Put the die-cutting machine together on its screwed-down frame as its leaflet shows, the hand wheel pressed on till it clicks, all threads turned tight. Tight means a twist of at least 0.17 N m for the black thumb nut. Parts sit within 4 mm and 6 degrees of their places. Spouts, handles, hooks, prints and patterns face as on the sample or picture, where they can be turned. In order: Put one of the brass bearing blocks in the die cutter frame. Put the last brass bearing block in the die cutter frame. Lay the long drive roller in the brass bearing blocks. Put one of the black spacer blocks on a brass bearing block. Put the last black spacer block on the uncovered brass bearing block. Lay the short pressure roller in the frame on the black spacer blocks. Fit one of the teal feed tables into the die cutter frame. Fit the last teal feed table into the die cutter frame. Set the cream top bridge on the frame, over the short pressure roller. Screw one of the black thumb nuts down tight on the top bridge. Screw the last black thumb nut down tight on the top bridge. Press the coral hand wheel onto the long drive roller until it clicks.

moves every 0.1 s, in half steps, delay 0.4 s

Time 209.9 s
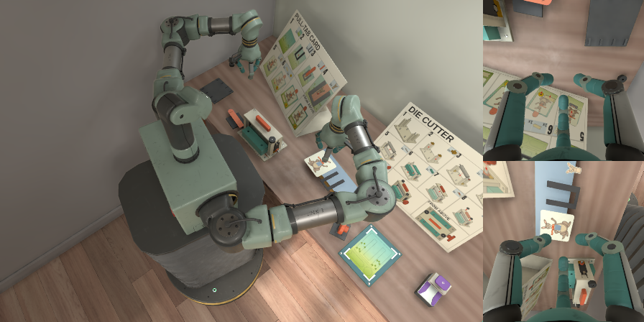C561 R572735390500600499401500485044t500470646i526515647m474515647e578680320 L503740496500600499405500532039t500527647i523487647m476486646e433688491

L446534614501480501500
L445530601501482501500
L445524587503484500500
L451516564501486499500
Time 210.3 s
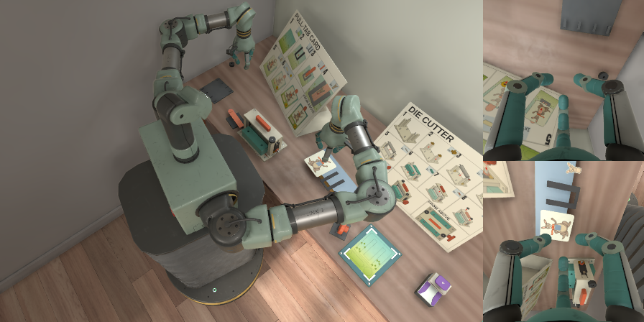C561 R572735390500600499401500485044t500470646i526515647m474515647e578680320 L497747518500600500402500520039t500527647i523487647m476486646e431690491

L460508545501490499500
L471502525
L481500512501496501500
hold
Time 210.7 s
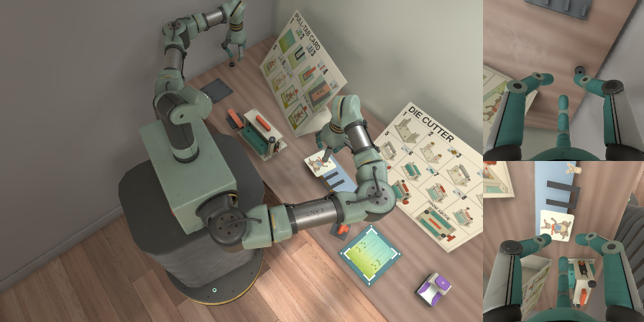C561 R572735390500600499401500485044t500470646i526515647m474515647e578680320 L488753536500600499400500509039t500527647i523487647m476486646e433692491

hold
hold
hold
hold
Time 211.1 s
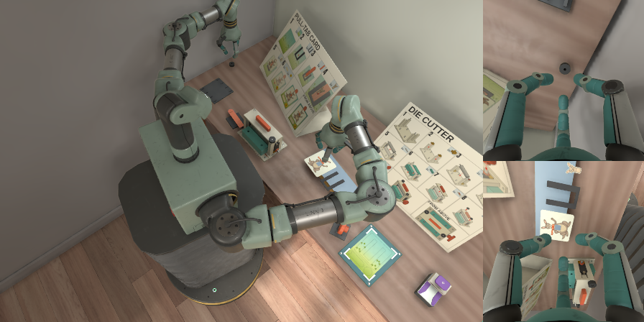C561 R572735390500600499401500485044t500470646i526515647m474515647e578680320 L483755542500600500400500505039t500527647i523487647m476486646e433692491

hold
L500496494
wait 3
L499510496
L497528494
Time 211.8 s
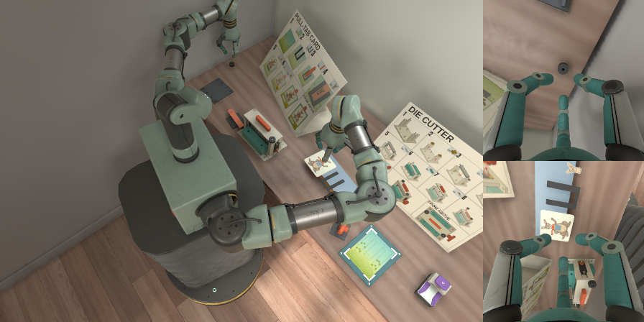C561 R572735390500600499401500485044t500470646i526515647m474515647e578680320 L482755542500600500400500504039t500527647i523487647m476486646e434693491

L497550494501500499500
L497564494e507522499
L497564497
L497554497
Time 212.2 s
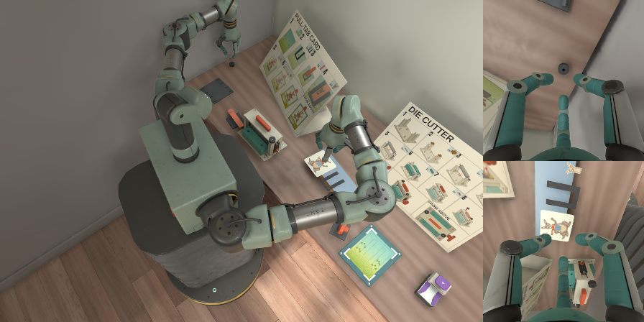C561 R572735390500600499401500485044t500470646i526515647m474515647e578680320 L482756542500600500400500504039t500527647i523487647m476486646e433693491

L500540497
L499530496
L500518497
L497510497
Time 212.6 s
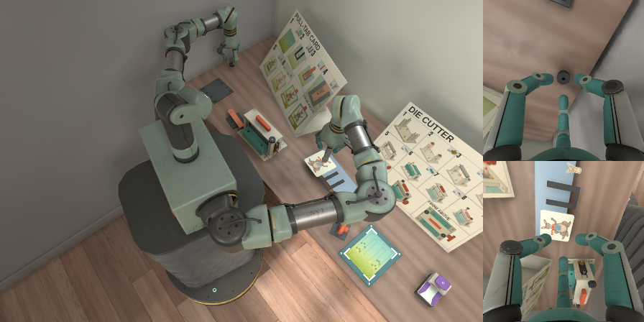C561 R572735390500600499401500485044t500470646i526515647m474515647e578680320 L482766542500600500400500504039t500527647i523487647m476486646e433696491

L500504497
hold
hold
hold
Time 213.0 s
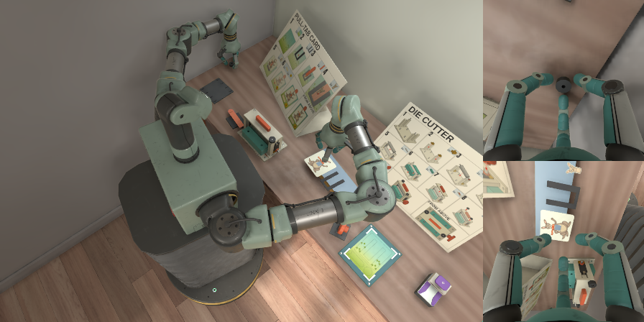C561 R572735390500600499401500485044t500470646i526515647m474515647e578680320 L482772542500600500400500504039t500527647i523487647m476486646e434698490

Lt500496500i496502500m503502500
Lt500488500i490506500m510506500
Lt500488500i490506500
Lt500495500i495503500m510505500
Lt500499499i498501499m502501499
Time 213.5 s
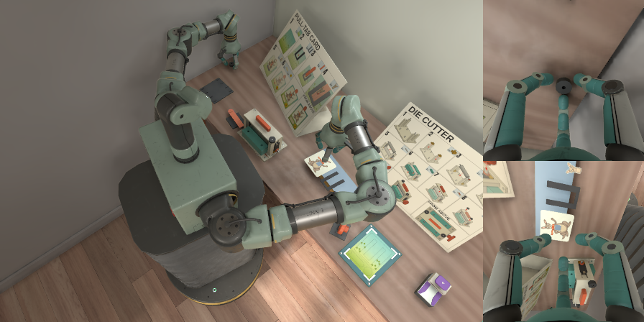C561 R572735390500600499401500485044t500470646i526515647m474515647e578680320 L482772542500600500400500504038t500526647i523487647m476486646e435699490

Lt500495497i493504496m507504496
Lt500490495i487507493m510506493
Lt500491497i489506495m510506495
L499494496t500492497
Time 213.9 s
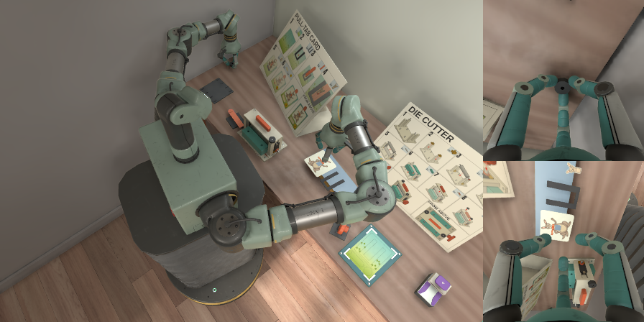C561 R572735390500600499401500485044t500470646i526515647m474515647e578680320 L482772542500600500400500504023t500519647i517490648m483490648e435699490

L499482496i489506495
L497466497t500492496
L497442497i489506494m510506495
L499426499m511506495
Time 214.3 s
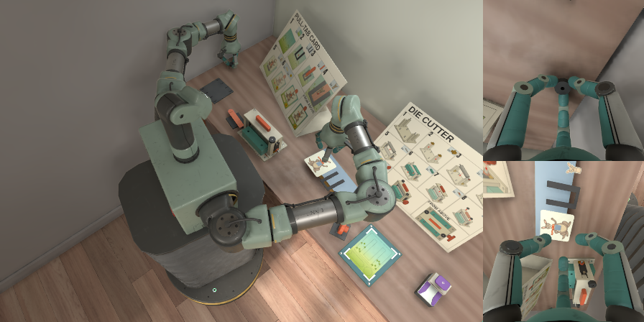C561 R572735390500600499401500485044t500470646i526515647m474515647e578680320 L482772542500600500400500504021t500517647i517491647m483491646e435699490

L500422494t500492496i488507494
L502430490500502500500t500491496
L506442466500506500500m512506494
L515452441500512500500
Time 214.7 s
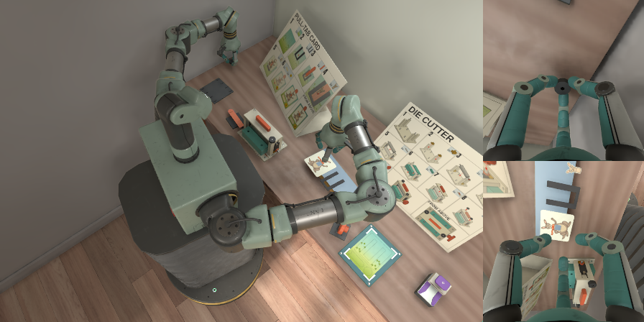C561 R572735390500600499401500485044t500470646i526515647m474515647e578680320 L482767542500600500400500504021t500517646i516491647m483491646e434697491

L524456410500518500500
L530456387500520500500i487507494
L533458373500522500500
L534460369500522500500t500490495i486508492m514507493
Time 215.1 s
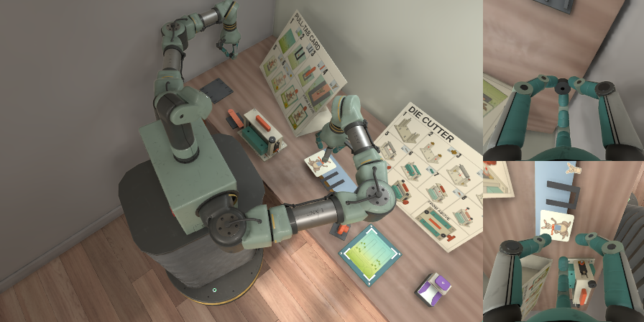C561 R573735390500600499401500485044t500470646i526515647m474515647e578680320 L483756540500600501400500506021t500517646i516491646m483490646e431693491

L536462370497524500500
L536462370497524500500
L536464368497524500500t500490496i486508493
L536466368500524500500
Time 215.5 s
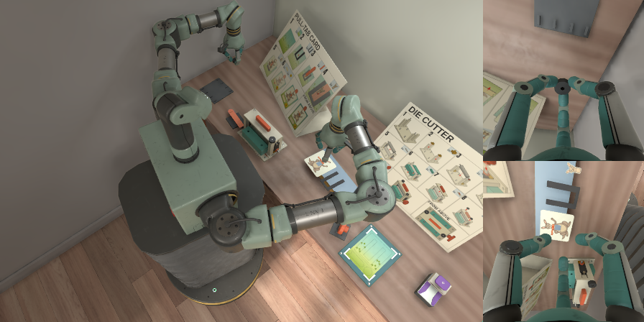C561 R572735390500600499401500485044t500470646i526515647m474515647e578680320 L488750522500600501402500517021t500517646i516491647m483490646e424690490

L536466368500524500500
Re500502503 L536468368500524500500e545488506
L536470368497524500500
L536472368497524500500
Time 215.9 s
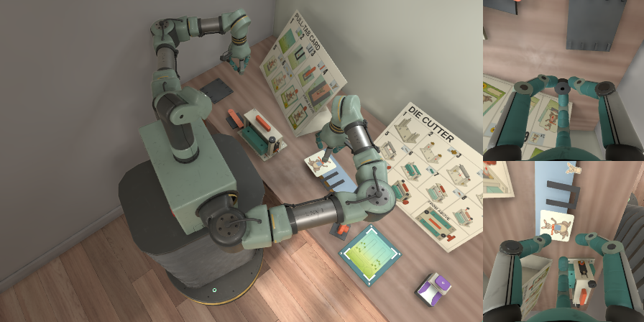C561 R572735390500600499401500485044t500470646i526515647m474515647e578680320 L494744501500600500405500530021t500517646i516491646m483490646e423689490

L536476368499524501500
L534478369500524500500
L531482380500522500500
L527490396500518500500
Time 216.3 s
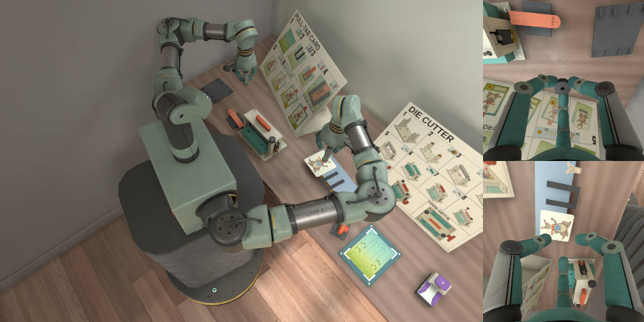C561 R572735390500600499401500485044t500470646i526515647m474515647e578680320 L500739479501600501410500543021t500517646i516491646m483490646e429688491

L521498418499514499500
L515504441499510499500
L509508463
L503508480499504501500
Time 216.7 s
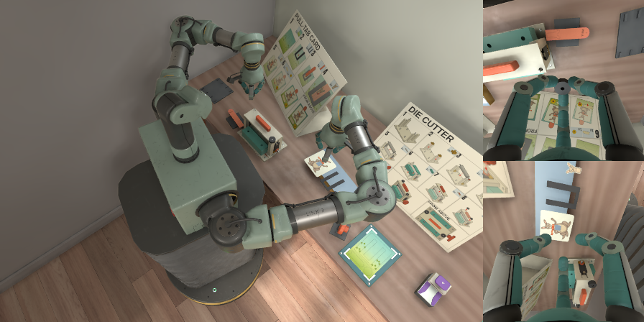C561 R573735390500600499401500485044t500470646i526515647m474515647e578680320 L506736459500600501416500555021t500517646i516491646m483490646e443687491

hold
hold
L500498497
hold
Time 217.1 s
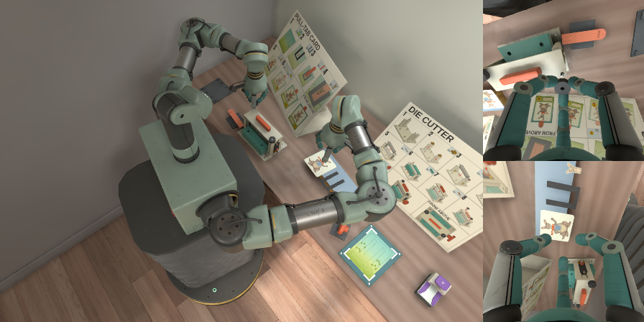C561 R572735390500600499401500485044t500470646i526515647m474515647e578680320 L508737449501600500419500559021t500517646i516491646m483490646e452688490

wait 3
L499498499
hold
hold
L497498497501496499500
L497500497501490499500
L497500497500484500500
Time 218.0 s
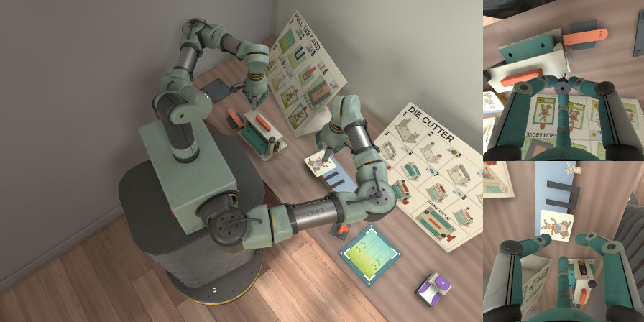C561 R572735390500600499401500485044t500470646i526515647m474515647e578680320 L509738449500600500420500560021t500517646i516491646m483490646e453689490

L497500497500482500500e501500501
L499500499500482500500
L499502499500482500500
L497502497500482500500
L497504497500480500500
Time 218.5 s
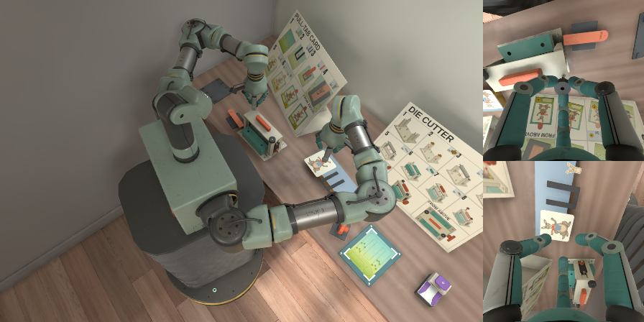C561 R572735390500600499401500485044t500470646i526515647m474515647e578680320 L508738449500600500417500556021t500517646i516491646m483490646e452689490

L497504497500480500500
L497506497500482500500
L499510496500486500500
L499514496500488500500
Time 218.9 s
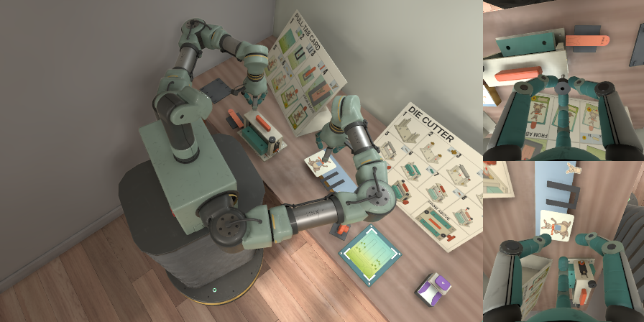C561 R573735390500600499401500485044t500470646i526515647m474515647e578680320 L508739449500600500411500546021t500517646i516491646m483490646e452690490

L499518496
L500520497i485507493m513508493
L499520499
L499516499
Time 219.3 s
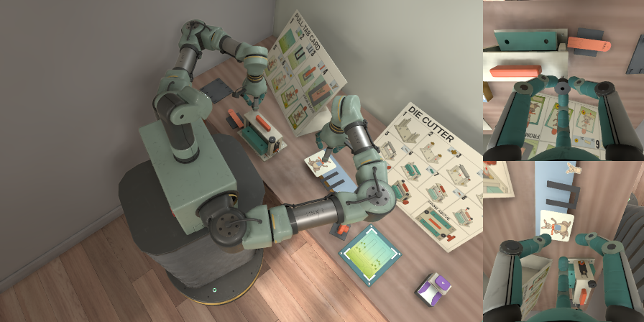C561 R572735390500600499401500485044t500470646i526515647m474515647e578680320 L508740449500600500407500538021t500517646i516491646m483490646e452691490

hold
hold
hold
L500500497501546499500t500489495i484510491m516508492
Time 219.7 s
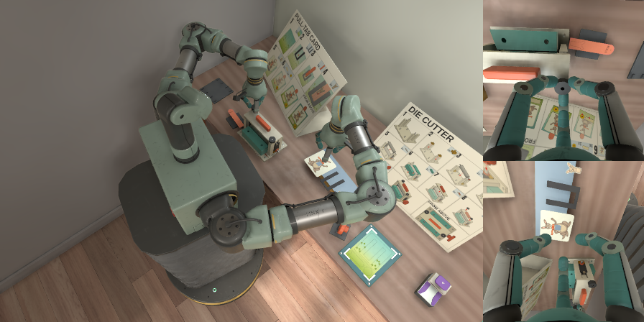C561 R572735390500600499401500485044t500470646i526515647m474515647e578680320 L508744449500600500406500535021t500517646i516490646m483491646e452693490

L500500497501594499500t500488494i482511490m517509491
L499498499501632499500t500487494
L499498499501644501500m518508490
L499500496501646501500i483511490
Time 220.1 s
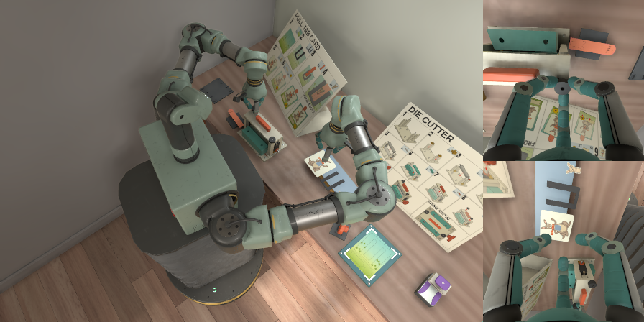C561 R572735390500600499401500485044t500470646i526515647m474515647e578680320 L508745449500600500406500535021t500517646i516490647m483491646e451694490

Re500504503 L499500496501646501500m519507490e504470499
L499498496500648500500
L496498496500648500500
L496498496500648500500
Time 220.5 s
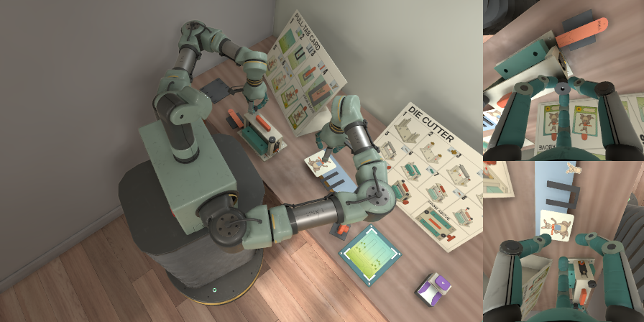C561 R572735390500600499401500485044t500470646i526515647m474515647e578681320 L508745449501600500443501582020t500517646i515490646m482492646e451691490

L496498496500648500500
L494498494501648501500i484512490m519506490
L494500494501648501500
L494500494503648500500m520503490
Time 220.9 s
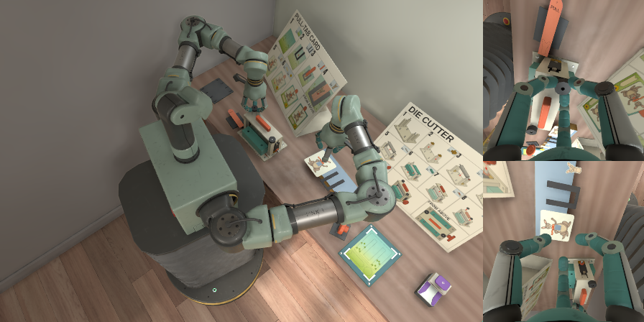C561 R573735390500600499401500485044t500470646i526515647m474515647e578681320 L508745449501600500522500598020t500517646i515490646m483492646e451686490

L494500497500648500500e504472496
L494498497500648500500
L494500497501648501500
L493500498501646501500m518505492
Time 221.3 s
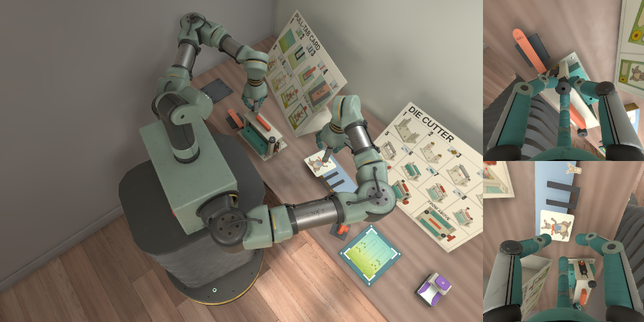C561 R573735390500600499401500485044t500470646i526515647m474515647e578681320 L509745449501600500587500549020t500518647i515491646m482493646e451683490

L493500498501646501500
L494498500501646501500
L494500500501648501500
L494500500501648501500
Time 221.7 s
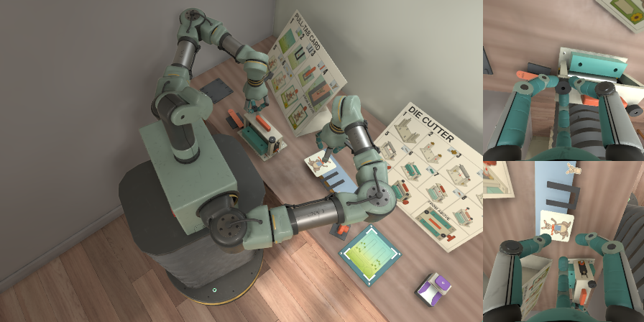C561 R573735390500600499401500485044t500470646i526515647m474515647e578681320 L509745449501600500595499468020t500518647i516492646m484491645e451678490

L496500501501648501500
L497500500500648500500
L497500500500646500500t500485493i481508490m515507493e506476494
L497500500500646500500
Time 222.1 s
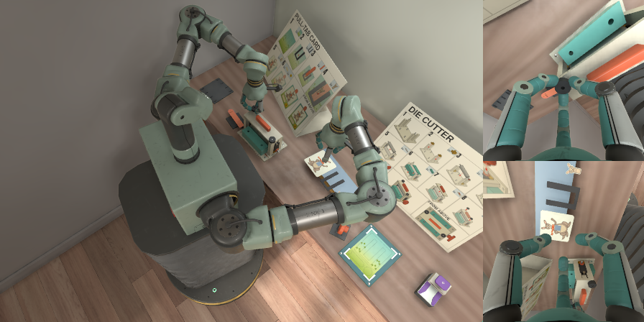C561 R573735390500600499401500485044t500470646i526515647m474515647e578681320 L508745449501600500540500408020t500518647i517493646m485491646e451675489

L497500500503646500500
L497500500503644500500
L499500499503634500500i481509490m515509492
R499498499 L499500499501594501500
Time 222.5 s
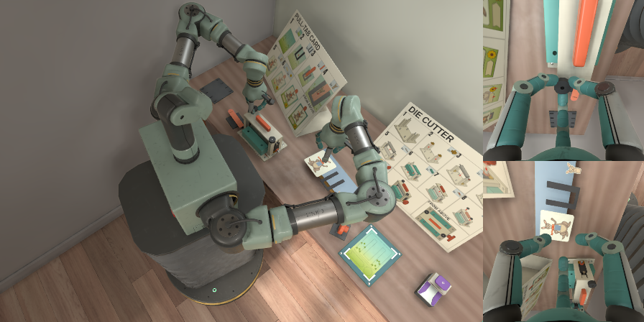C561 R572735390500600499401500485044t500470646i526515647m474515647e578681320 L508746449501600500449500414020t500517646i518492646m485490646e451671488

L499500499500552500500
hold
hold
Lt501487494i481511490m517507491
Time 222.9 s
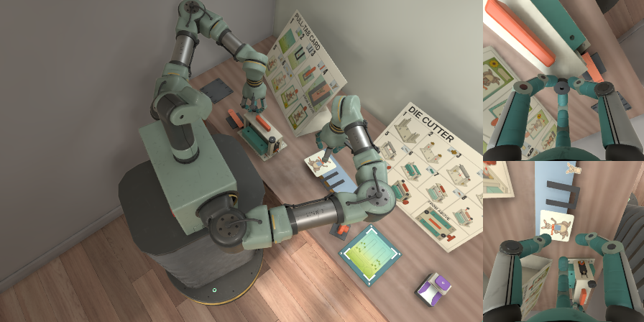C561 R572735390500600499401500485044t500470646i526515647m474515647e578681320 L508746449501600500405501468020t500516646i517491646m485490646e452669488

hold
L499498499t500494497i490506495m509504496
Lt500500499i499500500m500501500
L500494497t500502500i501499500m499500500
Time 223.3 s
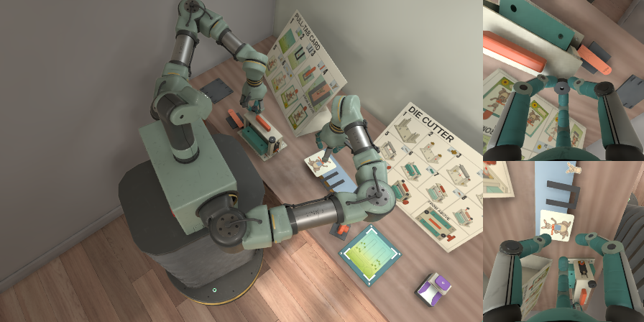C561 R572735390500600499401500485044t500470646i526515647m474515647e578681320 L508746449501600500400501490020t500516646i517490646m484491646e452668488

L499486499t500502500i502499500m498499500
L499482499501474501500t500503500i503498500m497498500
L500484497500430500500t500507500i505497500m495497500
L500490497500388500500
L500496497500364500500i502499500
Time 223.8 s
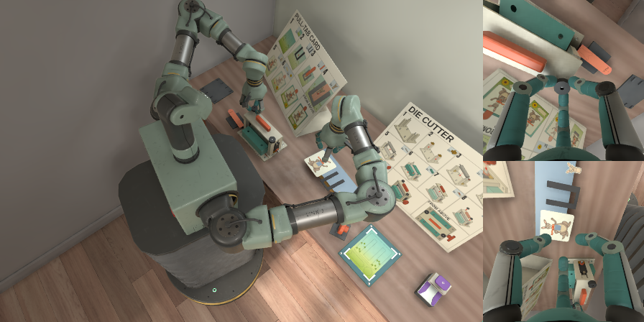C561 R572735390500600499401500485044t500470646i526515647m474515647e578681320 L508745449501600500400501490023t500518646i518489647m483490647e452668488

L499498499500356500500m499499500e503516503
L497498497500354500500
L499498496500352500500
L499498496500352500500
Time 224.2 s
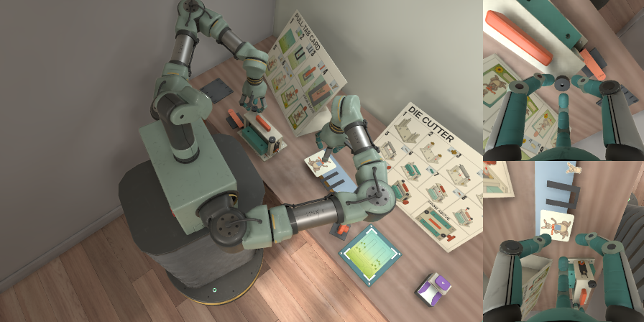C561 R572735390500600499401500485044t500470646i526515647m474515647e578681320 L508743449501600500408501461034t500524646i522487647m478488647e451668488

L500496497500352500500
L499496499500352500500
L499498499500352500500e504516501
L497498497500352500500
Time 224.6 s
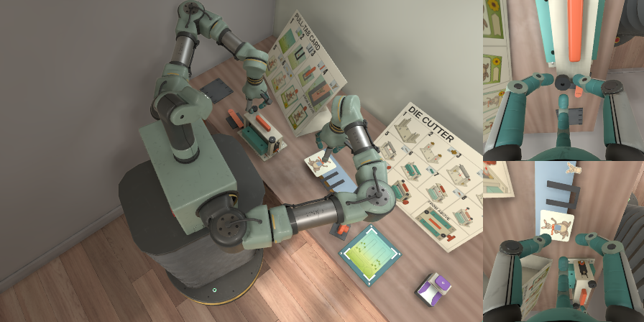C561 R572735390500600499401500485044t500470646i526515647m474515647e578681320 L508744449500600500466500406036t500526646i523487647m477487647e451671488

L499498496500354500500
L499496496501354499500
L500498497501354499500
L500496497500352500500
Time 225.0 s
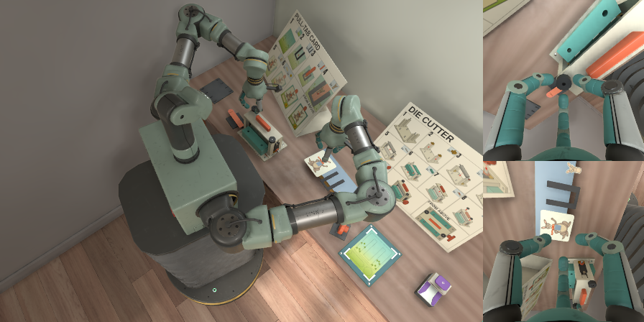C561 R572735390500600499401500485044t500470646i526515647m474515647e578681320 L508744449500600500556500417036t500526646i523487647m477487647e451675489

L500498497499352499500
L499498499500352500500e506516500
L497498497500352500500
L499496496500354500500
